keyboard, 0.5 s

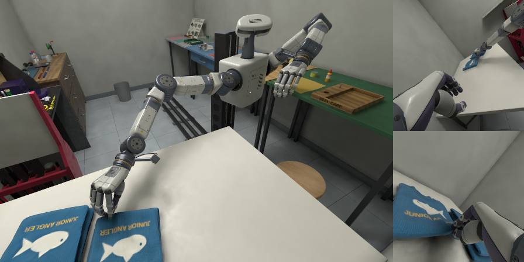R -286 512 311, -17 79 -59, -21 -61 -76, 0, tips 15 36 125, 24 47 125, 4 46 125, -12 47 122, -28 49 109. L 310 326 682, -29 91 -31, 62 42 66, 22, tips 15 -28 124, 21 -66 125, 4 -65 125, -13 -67 121, -28 -68 109. Base. Camera 1362, -3 58 81, 100 5 0

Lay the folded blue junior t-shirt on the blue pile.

R> a4 r14 s3 k1 e1
